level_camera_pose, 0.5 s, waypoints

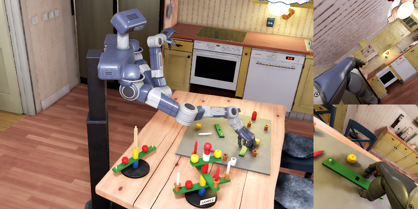R 544 1036 1512, 4 100 7, 90 0 -44, 40, tips 15 19 125, 24 75 125, 7 75 126, -10 40 66, -22 39 59. L 128 584 1998, 34 64 69, -29 77 -57, 96, tips 15 12 123, 21 -106 124, 4 -106 125, -13 -107 122, -28 -104 102. Base. Camera 1063, 2 46 89, 100 -4 0
R636759628504600507590500456040t500500500i500500500m500500500r500500500l500500500 L532646750534564569471577443096t500500500i500500500m500500500r500500500l500500500 B500500500

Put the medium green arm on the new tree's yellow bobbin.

R636759628504600507590500456010t500508500i500488500m500490500r500500499
